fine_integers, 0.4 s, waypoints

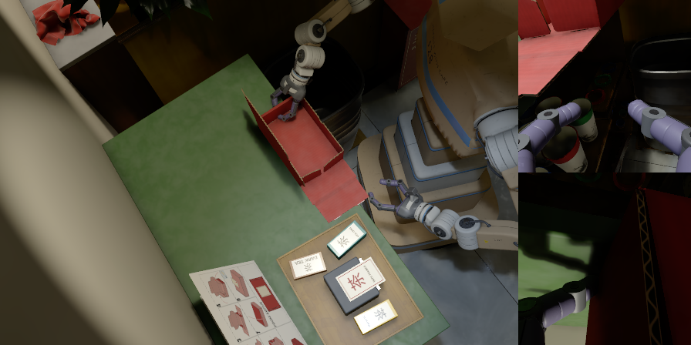R 533 -124 875, 56 31 -77, -51 86 -2, 2, tips 0 -11 142, 0 9 142. L 284 180 830, 64 -71 -29, -77 -61 -19, 42, tips 0 29 146, 0 -29 147. Base. Camera 511 689 2549, 7 -35 -93, -97 19 -14
53319,-12431,87453,-6612,23670,2059,249,0,-1056,14234,0,853,14173,28381,17993,82969,19632,-11250,15863,4169,0,2920,14583,0,-2909,14651,0,0,0

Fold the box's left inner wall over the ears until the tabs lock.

53177,-12457,86229,-6702,23819,2043,0,0,1339,12904,0,-2510,11961,31530,18925,83704,19697,-11282,15791,4141,0,2927,14582,0,-2916,14645,0,-2,1
